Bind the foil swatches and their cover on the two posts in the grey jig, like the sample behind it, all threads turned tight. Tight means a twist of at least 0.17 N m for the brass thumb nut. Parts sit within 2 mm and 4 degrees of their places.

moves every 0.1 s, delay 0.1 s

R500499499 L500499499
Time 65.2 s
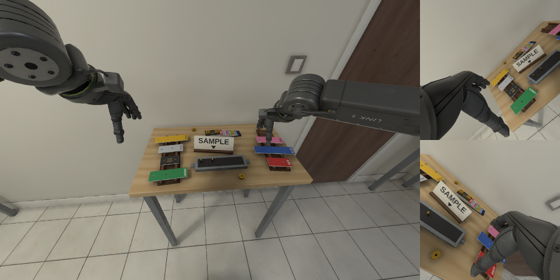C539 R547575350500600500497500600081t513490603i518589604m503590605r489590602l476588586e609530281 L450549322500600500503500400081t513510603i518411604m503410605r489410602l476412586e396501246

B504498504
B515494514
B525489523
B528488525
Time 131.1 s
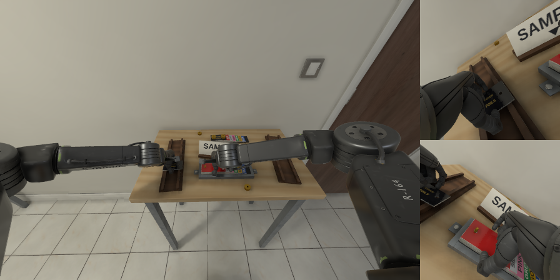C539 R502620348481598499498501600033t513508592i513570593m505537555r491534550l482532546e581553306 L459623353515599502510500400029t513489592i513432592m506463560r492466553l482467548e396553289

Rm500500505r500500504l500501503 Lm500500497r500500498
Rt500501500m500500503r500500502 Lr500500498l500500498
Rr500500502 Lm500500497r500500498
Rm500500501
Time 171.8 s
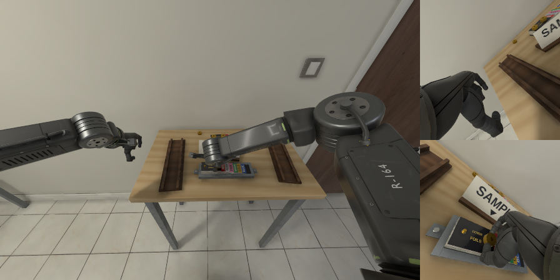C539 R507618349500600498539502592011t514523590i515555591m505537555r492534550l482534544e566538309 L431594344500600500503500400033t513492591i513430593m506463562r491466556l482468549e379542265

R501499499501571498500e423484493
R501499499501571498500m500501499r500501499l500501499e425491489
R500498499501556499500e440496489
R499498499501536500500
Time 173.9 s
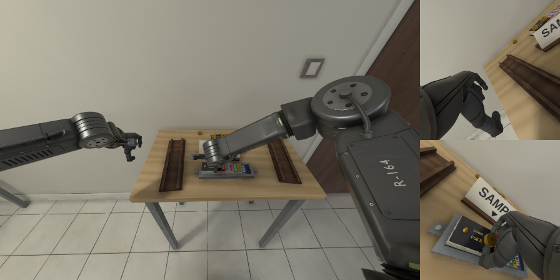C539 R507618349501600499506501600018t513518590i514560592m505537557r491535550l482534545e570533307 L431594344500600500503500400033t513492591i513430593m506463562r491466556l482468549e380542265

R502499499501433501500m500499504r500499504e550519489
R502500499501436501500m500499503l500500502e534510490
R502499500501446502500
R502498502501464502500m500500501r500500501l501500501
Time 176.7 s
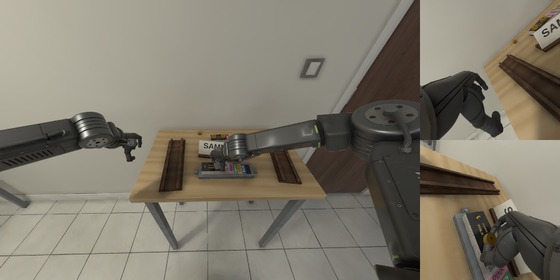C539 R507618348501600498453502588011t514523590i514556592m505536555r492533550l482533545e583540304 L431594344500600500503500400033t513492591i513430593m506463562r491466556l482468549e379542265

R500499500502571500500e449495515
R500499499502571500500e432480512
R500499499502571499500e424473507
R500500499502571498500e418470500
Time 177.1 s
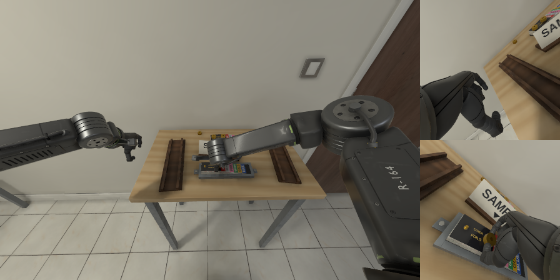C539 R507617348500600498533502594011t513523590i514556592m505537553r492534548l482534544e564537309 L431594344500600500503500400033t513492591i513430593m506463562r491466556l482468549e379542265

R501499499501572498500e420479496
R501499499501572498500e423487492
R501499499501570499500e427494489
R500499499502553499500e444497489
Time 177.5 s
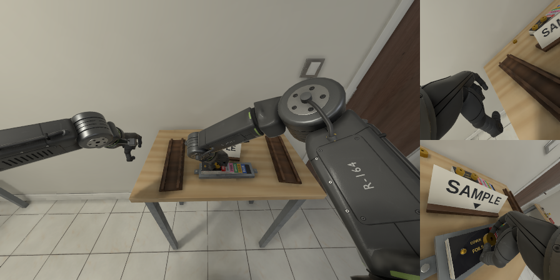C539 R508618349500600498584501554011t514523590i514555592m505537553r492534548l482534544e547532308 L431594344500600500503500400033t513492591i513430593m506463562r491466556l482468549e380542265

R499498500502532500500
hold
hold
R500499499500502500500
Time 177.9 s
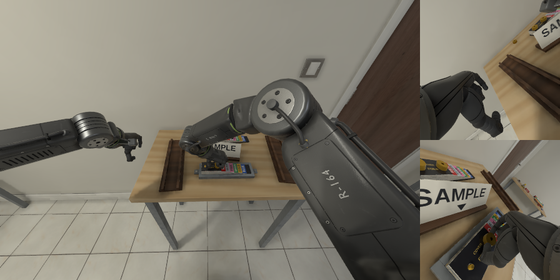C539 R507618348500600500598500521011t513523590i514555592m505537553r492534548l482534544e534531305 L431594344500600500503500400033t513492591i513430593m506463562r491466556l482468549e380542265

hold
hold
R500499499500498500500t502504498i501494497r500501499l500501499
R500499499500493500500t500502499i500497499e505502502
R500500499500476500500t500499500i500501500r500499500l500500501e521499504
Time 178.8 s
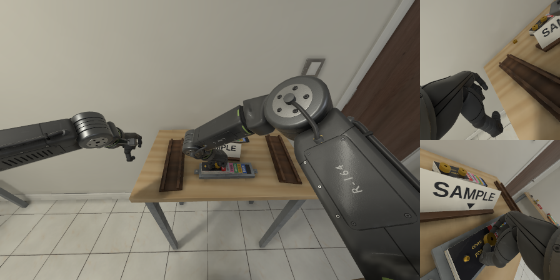C539 R508618349501600499585499552014t514521590i514557592m505537553r492534548l482534544e542530307 L431594344500600500503500400033t513492591i513430593m506463562r491466556l482468549e380542265

R499499498500431501500e567510502
R500499498500430501500t500499500m500499504r500500503l501499502
R500499498500430501500m500499506l501499503e569516494
R501499498500430501500m500499506r500499503e564518491
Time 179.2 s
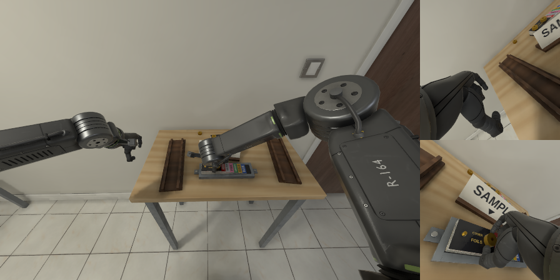C539 R507618349501600499520501598018t513518590i514560592m505537555r492534550l482533545e566532307 L431594344500600500503500400033t513492591i513430593m506463562r491466556l482468549e380542265

R501499498500431501500m500500505r500500502e559520489
R502499499500434501500i500500499m500500504r500500502l500500501e547517489
R502499499500437501500r500500502l500500501
R502499500501451502500l500500501
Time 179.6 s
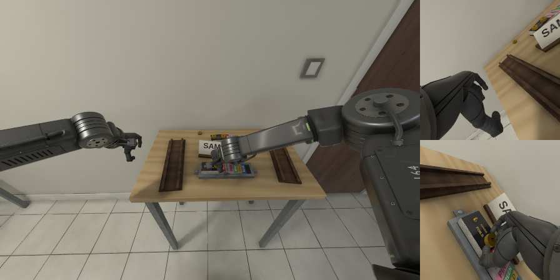C539 R507618348502600498449503586017t513518591i514560592m505536562r492534553l482533547e581537304 L431594344500600500503500400033t513492591i513430593m506463562r491466556l482468549e379542265

R501497502502469503500r500500502l500500501
Rl500500501
Rl500500501
Rl500500502
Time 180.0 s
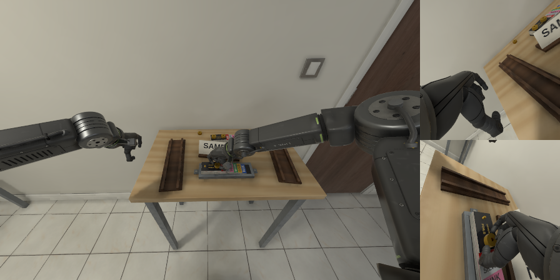C539 R507617348500600500423500564017t513518591i514560591m505536562r492533555l482533548e582536303 L431594344500600500503500400033t513492591i513430593m506463562r491466556l482468549e380542265

hold
hold
hold
R501500499t501505500i500495500
Re501505501
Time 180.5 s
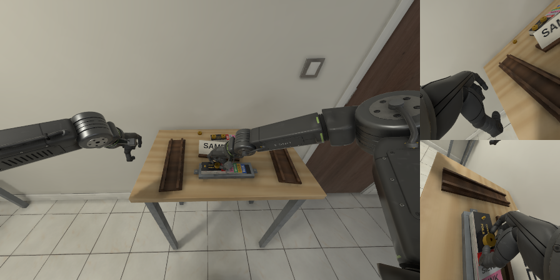C539 R507617348500600500423500563016t514519591i514559591m505536562r492534555l482533550e582536303 L431594344500600500503500400033t513492591i513430593m506463562r491466556l482468549e380542265

R501501500
Rt500499500i500501500
Rt500501499i500498499m500500499l500500499
R500500499500503500500t500504498i501495498m500500497r500500498l501500498e501505501
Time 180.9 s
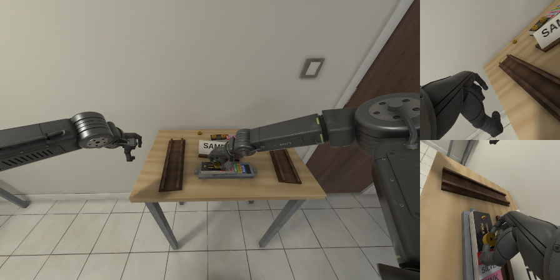C539 R507618349500600500423500563013t514521591i514557591m505536562r492534555l482533550e583537303 L431594344500600500503500400033t513492591i513430593m506463562r491466556l482468549e379542265

R500500498500518499500t500505498e507516501
R501500498500536499500t500507498i501494498m500500497r500500497l501500498
R501499499500553500500m500500497l500500498
R501499500502563500500t502506498r500500498l500500498
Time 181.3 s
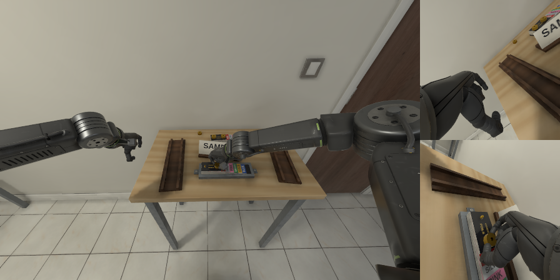C539 R507618348502600498443502582011t513522590i515555591m505536558r492533552l483533547e584541304 L431594344500600500503500400033t513492591i513430593m506463562r491466556l482468549e379542265

R500499500502568501500t502506498m500500497r500500498l500500498e465510515
R500499500502571500500i501493498r499500498l500500498e451498516
R499499500502571500500m500500497r499500498e433482514
R500499499502572499500e421468508
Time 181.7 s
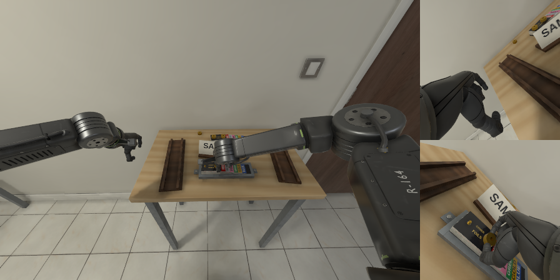C539 R507618349500600498503502600011t514522590i515555591m505536556r492533550l482533545e576543307 L431594344500600500503500400033t513492591i513430593m506463562r491466556l482468549e379542265

R500499499502572498500m500501498r500501498l500501498e414464501
R501499500502572498500e418474496
R501499500502572498500e423486493
R501499499501571499500e426493489
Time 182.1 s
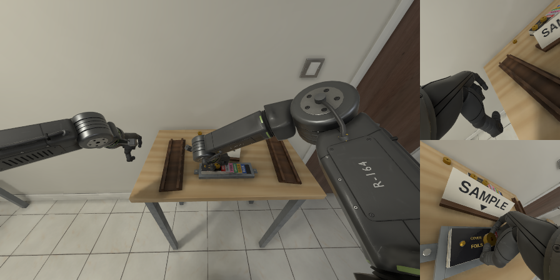C539 R508618349500600499577501564011t514523590i515555591m505537553r492534548l482534543e548533309 L431594344500600500503500400033t513492591i513430593m506463562r491466556l482468549e380542266

R500499499501557499500e440496488
R499499499501536500500r500501499l500501499
hold
hold
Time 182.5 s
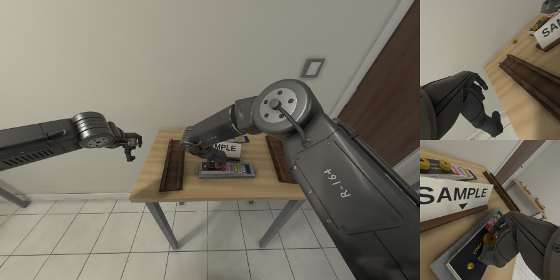C539 R508618349500600499598500521011t514523590i515556591m505537553r492535547l482535543e534531305 L431594344500600500503500400033t513492591i513430593m506463562r491466556l482468549e380542265

R500499499
hold
Rt501505498i501494497r500501500
R500499499500499500500t500502499i500497499
R500499499500496500500t500499500i500499500r500499500
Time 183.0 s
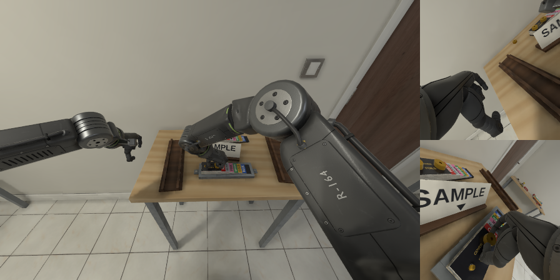C539 R507618349500600500598500519011t514523590i515556591m505537553r492535547l482535542e533531305 L431594344500600500503500400033t513492591i513430593m506463562r491466556l482468549e380542265

R501499499500482500500i500501500r500499500e515500504
R501500499500462500500t500497500i500502500e535501508
R501499499500446500500t500497501i500502500e548498508
R501499499500436501500t500497501i500502500e553495505
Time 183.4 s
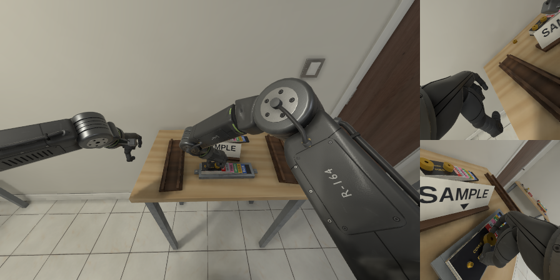C539 R508618349501600499594499533013t514522590i514558592m505537553r492535547l482535542e537531306 L431594344500600500503500400033t513492591i513430593m506463562r491466556l482468549e380542265

R500498499500432501500t500498500i500502500m500499503r500500502l500499502e557496502
R499499498500430501500m500500505r500499505l500498505e566507502
R499499498500430501500m500499506r500499504l500499504e568513500
R500499498500430501500m500500505e572517496
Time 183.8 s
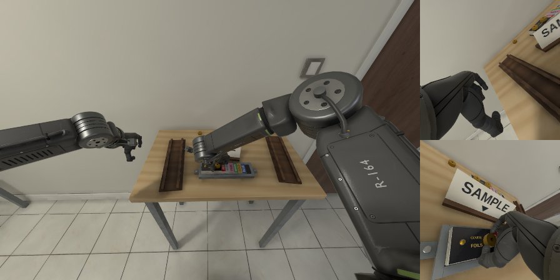C539 R507618349501600499543501590017t514519590i514560592m505537557r492534550l482533546e559531308 L431594344500600500503500400033t513492591i513430593m506463562r491466556l482468549e380542265

R501498499501431501500m500500504r500500502l501499502e568520492
R502499499501431501500l501499503e561518489
R502499499501432501500m500500502e549518489
R502500499500434501500r500500502e539517490
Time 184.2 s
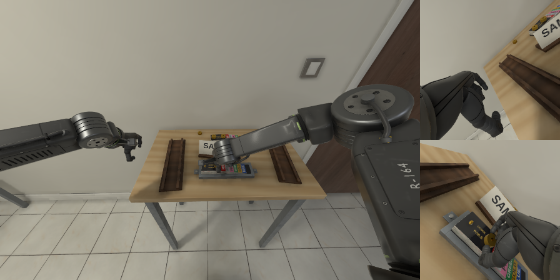C539 R507618348501600499471501596017t514518590i514560592m505537561r492534553l482533549e578536305 L431594344500600500503500400033t513492591i513430593m506463562r491466556l482468549e379542265

R502499500500445502500
R502498502501464502500r500500502
hold
hold
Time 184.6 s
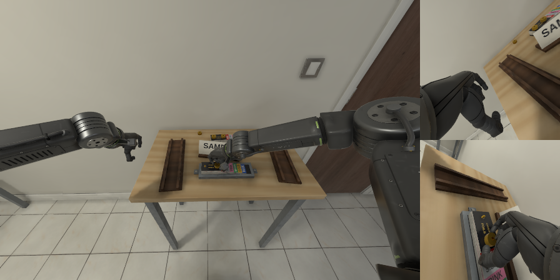C539 R507618348502600499427502568017t514518590i514560592m505536562r492534554l482533550e583538303 L431594344500600500503500400033t513492591i513430593m506463562r491466556l482468549e379542265

hold
hold
hold
hold
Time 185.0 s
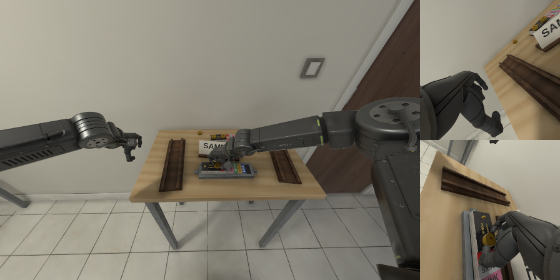C539 R507618349501600500423501563017t514518590i514560592m505536562r492534555l482533550e584538303 L431594344500600500503500400033t513492591i513430593m506463562r491466556l482468549e379542265

Rt500505500i500495500
hold
R500500498i500495500
Rt500499500i500499500
Rt500502499i500497498m500500499r500500499
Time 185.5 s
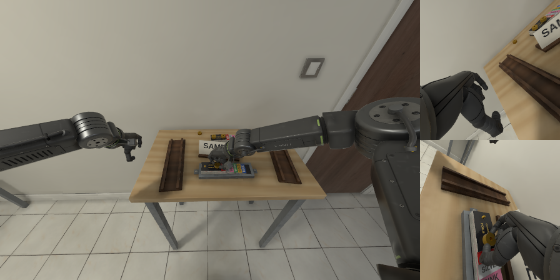C539 R507618349501600500423501564012t514521591i514556592m505536562r492534555l482533550e584539303 L431594344500600500503500400033t513492591i513430593m506463562r491466556l482468549e379542265

Rt501505498i501495497m500500497r500500497l500500498
Rt501506498i501494497l501500498
Rt501507498i501493498m500500497
Rm500500497r500500498l501500498
Rr500500498
R500500498500508500500m500500497r500500498l500500498e503509501
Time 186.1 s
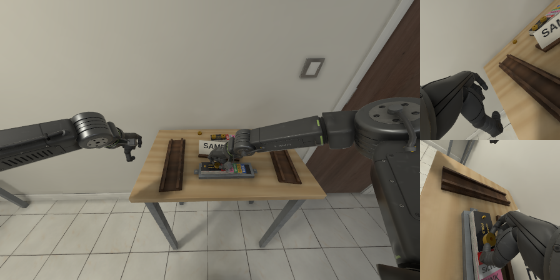C539 R507618349501600500423501564011t514522590i514555592m505537558r492534552l483533547e584539303 L431594344500600500503500400033t513492591i513430593m506463562r491466556l482468549e379542265

R500500498500526500500r500500498l500500498e503515502
R500500499500545500500
R500500500501559500500m500500498r499500498l500501498
R500499500502567500500
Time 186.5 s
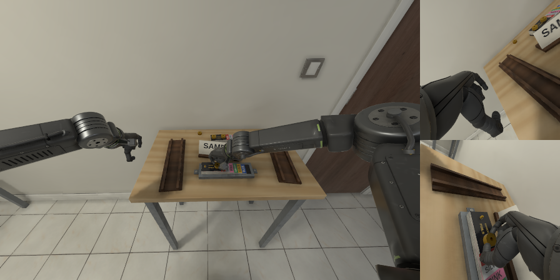C539 R507618348501600498443502582011t514523590i514556592m505537555r492533550l483533545e583543304 L431594344500600500503500400033t513492591i513430593m506463562r491466556l482468549e379542265

R500499500502570501500e458504516
R500499500502571500500m500501498r500501499l500501499e442487515
R500499500502571500500e427471511
R500500499502571499500e416464505
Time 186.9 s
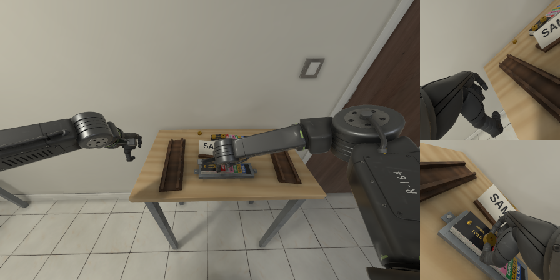C539 R507618348500600498503502600011t514523590i514556592m505537554r492534548l482534544e574543308 L431594344500600500503500400033t513492591i513430593m506463562r491466556l482468549e379542265

R500499499502572498500e412466498
R501499500502572498500r500501499l500501499e419478494
R501499499501572498500e424489491
R500499499501566499500e432496488
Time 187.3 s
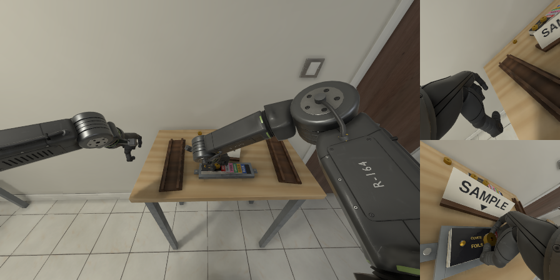C539 R508618349500600499577500564011t514523590i514556592m505538552r492535547l482535543e545532308 L431594344500600500503500400033t513492591i513430593m506463562r491466556l482468549e380542265

R500498499501547500500
hold
hold
hold
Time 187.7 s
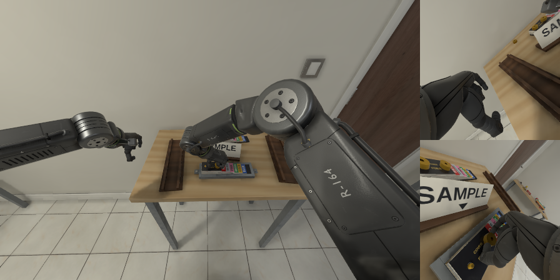C539 R508618348500600499598500522011t514523590i514556592m505538552r492535547l482535542e535531306 L431594344500600500503500400033t513492591i513430593m506463562r491466556l482468549e380542265

R500499499t501504498i501494497r500501500
Rt501502499i501496498m500500501l500500501
Rt501501500i501497499r500500501
R500499499500498500500t500501500i500499500m500500501r500499500l500499500
R500499499500490500500t500499500i499500500m500500499l500500499e505499501
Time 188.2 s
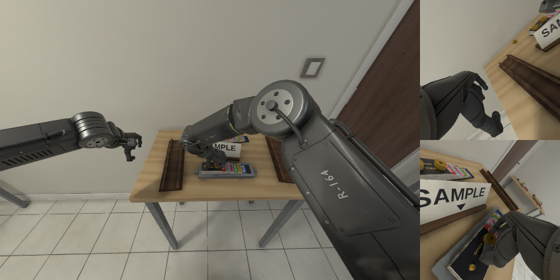C539 R507618349500600500598500519012t514523590i515556592m505538553r492535547l481535543e533531305 L431594344500600500503500400033t513492591i513430593m506463562r491466556l482468549e380542265

R501500499500472500500t499498500i499501500m500500499e523499505
R501500499500453500500t500497500i500502499e541499508
R501500499500440500500t500497500i500502500e550497507
R500499499500434501500t500498500i500503500m500500501l500500501
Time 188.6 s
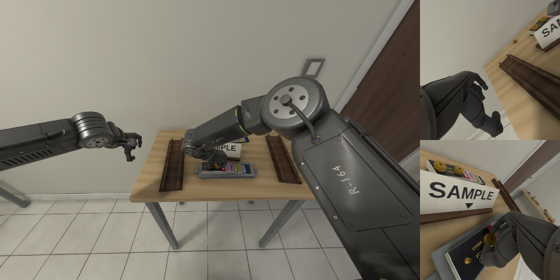C539 R508618349501600499588500548015t513520590i514558592m505538552r492535547l481535542e539531306 L431594344500600500503500400033t513492591i513430593m506463562r491466556l482468549e380542265

R500498499500431501500i500502500m500499505r500499503l501499503e562501502
R499498498500431501500m500498506l501497503e568509501
R500499498500430501500m500499506r500499506l500499503e573519499
R501499499500430501500m500500505l500499502e569518494
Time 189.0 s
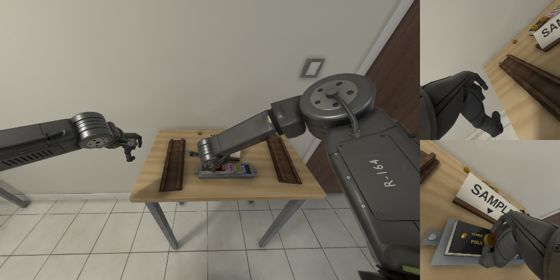C539 R507618349501600499525501597017t513519590i514560592m505536558r492534550l482533545e562532308 L431594344500600500503500400033t513492591i513430593m506463562r491466556l482468549e380542265

R502499499500430501500e566520490
R502499499501431501500m500501502r500500502l500501503e556517488
R502499499500434501500m500500501r500500502l500500503e546520489
R502499499501438501500m500500501l501500503e531516492
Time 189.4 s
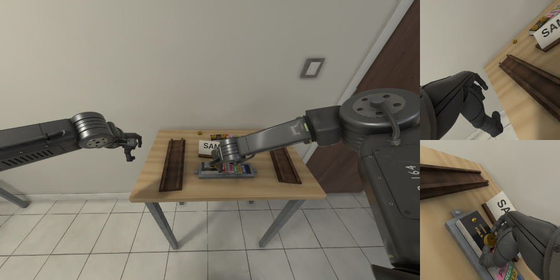C539 R507618348502600498454502589017t513519590i514560592m505537562r492533554l482534548e579537305 L431594344500600500503500400033t513492591i513430593m506463562r491466556l482468549e379542265

R502498501501455502500
R501498502501473503500
hold
hold
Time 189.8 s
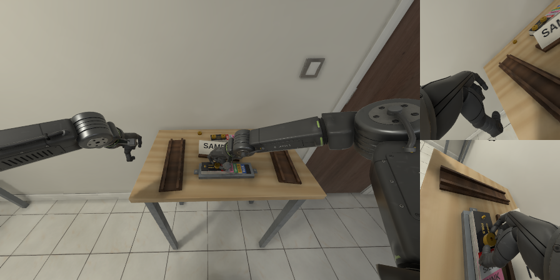C539 R507618349501600500423501564017t513519590i514560592m505536562r492533555l482533550e584539303 L431594344500600500503500400033t513492591i513430593m506463562r491466556l482468549e379542265

hold
hold
hold
Rt501502500i500497500
Rt501505500i500495500
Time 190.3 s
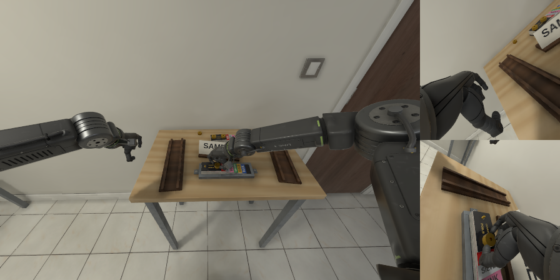C539 R507618349500600500422501563016t514519590i514560592m505536562r492533555l483533550e584539303 L431594344500600500503500400033t513492591i513430593m506463562r491466556l482468549e379542265

R500499497i501495500
Rt500499500i500499499
R500499498t500501499i500498498m500500499
Rt501504498i501496497m500500497r500500498l500500498
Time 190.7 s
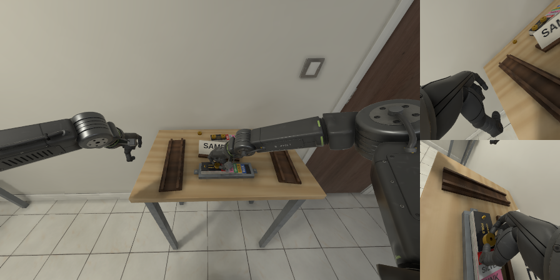C539 R507618348500600499423501563013t514521590i514556591m505536562r492533555l483533550e584539303 L431594344500600500503500400033t513492591i513430593m506463562r491466556l482468549e379542265

Rt501506498i501495498
Rm500500497r500500497
Rt501507498i501494498m500500497l500500498
Rr500500498
R500500499500502500500m500500497r500500498l500500498
R500500498500517499500r500500498l500500498e503510501
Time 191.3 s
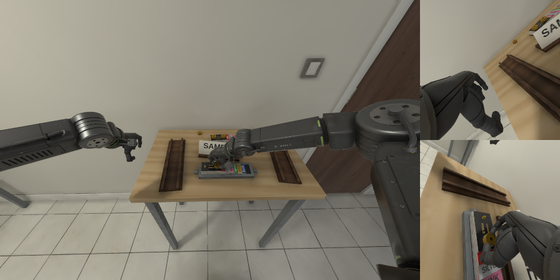C539 R507618348500600500423500563011t514522590i515555591m505536557r492533551l482533547e584539303 L431594344500600500503500400033t513492591i513430593m506463562r491466556l482468549e379542265

R500500498500536499500
R500500499501553500500m500500498r500500498l500501498
R500500500502564500500
R500499500502569501500e465508515
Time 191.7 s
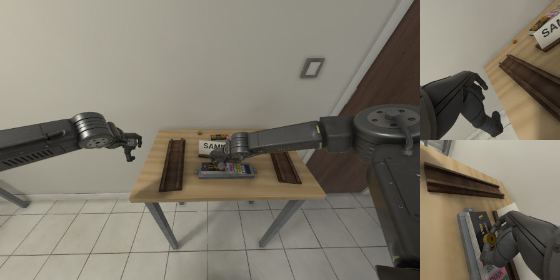C539 R507618348501600498449502586011t514523590i515556591m506537555r492533549l482534544e583544305 L431594344500600500503500400033t513492591i513430593m506463562r491466556l482468549e379542265

R500499499502571500500i501493498m500501499r499501499l500501499e450496516
R500499499502572500500e434479514
R500500499502572499500e422466508
R501499499502572498500e414463501
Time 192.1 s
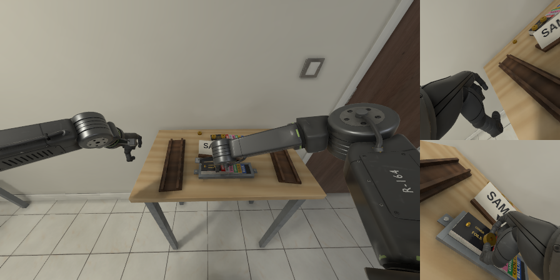C539 R507618348500600498512502599011t514523590i515556591m506537553r492534548l482535543e572542308 L431594344500600500503500400033t513492591i513430593m506463562r491466556l482468549e379542265

R501499499501572498500r500501499e414470495
R501499499501572498500e422483492
R501499499501571498500e425492489
R500498499502556499500e441497489
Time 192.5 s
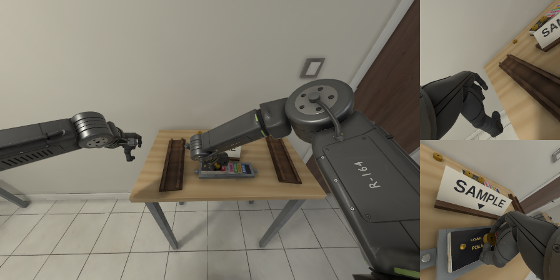C539 R508618349500600499582501557011t514523590i515556591m506537553r492535547l482535543e542532307 L431594344500600500503500400033t513492591i513430593m506463562r491466556l482468549e380542265

R499498499502536500500
hold
hold
R500499499500502500500
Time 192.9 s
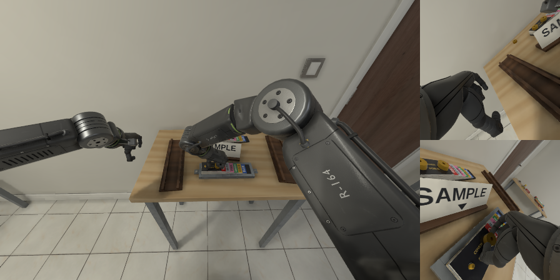C539 R507618348500600500598500520011t514523590i515556591m506537553r492535547l482535543e533531305 L431594344500600500503500400033t513492591i513430593m506463562r491466556l482468549e380542265

hold
hold
R501499499500498500500t500504499r500501500
R501499499500493500500t500502500i500497499e505501502
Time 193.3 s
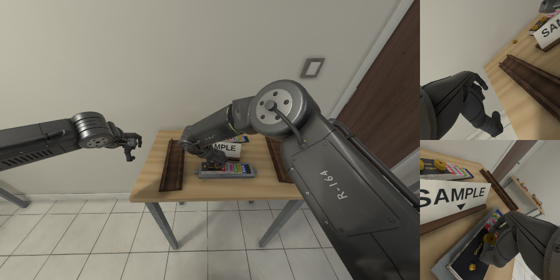C539 R507618348500600500598500519011t514523590i515556592m506537553r492535547l482535543e533531305 L431594344500600500503500400033t513492591i513430593m506463562r491466556l482468549e380542265

R501499499500476500500t500499500i500501500r500499500e521500505
R501500499500457500500r500499500e539500508
R501500499500442500500t500498500i500502500e549497507
R501499499500434501500t500497500i500502500
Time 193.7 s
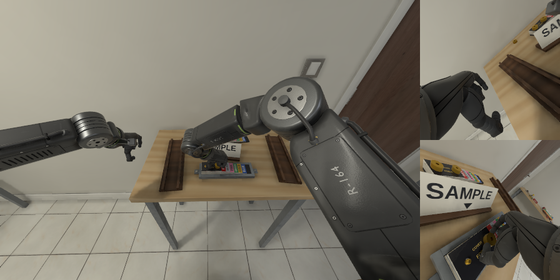C539 R508618349501600500590499544013t514522590i515557592m506537553r492534547l482535543e538531306 L431594344500600500503500400033t513492591i513430593m506463562r491466556l482468549e380542265

R500499498500431501500t499497500i500503500e560500503
R500498498500430501500e568508501
R499499497500430501500e573517499
R500499498500430501500m500499504r500500502l500500502e570518495
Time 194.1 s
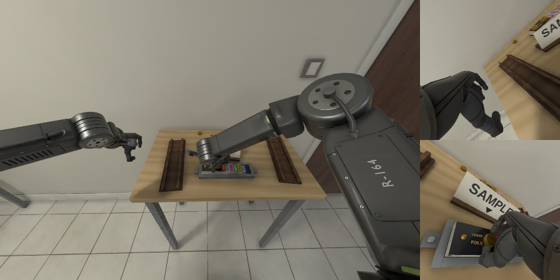C539 R507618349501600499529501596017t514519590i515560592m506537553r492534547l482535543e561531308 L431594344500600500503500400033t513492591i513430593m506463562r491466556l482468549e380542265

R501499498500430501500i499500500m500499506r500499505l500498504e567521491
R502499498500430501500m500499506r500499504l500499503e556517489
R502499499501432501500m500500505l501498504e547519489
R502499499501435501500r500500502l501499503e534515491
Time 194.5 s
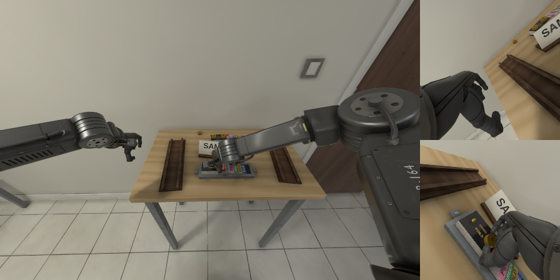C539 R507618348502600498457502590017t514519590i514560592m506536560r492533552l482534547e579536305 L431594344500600500503500400033t513492591i513430593m506463562r491466556l482468549e379542265

R502498500501450502500m500500502
R501498501502469502500r500500502
Rm500500501r500500502l500500501
hold
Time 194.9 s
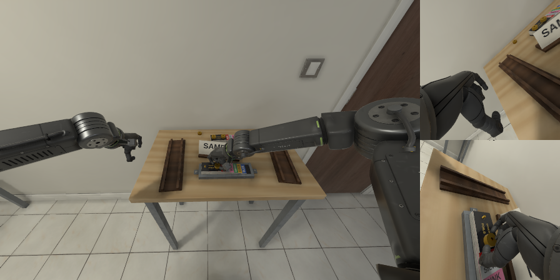C539 R507618348501600500423501564017t514519590i514560592m505536562r492533554l482533549e584539303 L431594344500600500503500400033t513492591i513430593m506463562r491466556l482468549e379542265

hold
Rr500500501
hold
Rt500501501i500499500
R501499499t501505501i501495500
R502499500t501505500
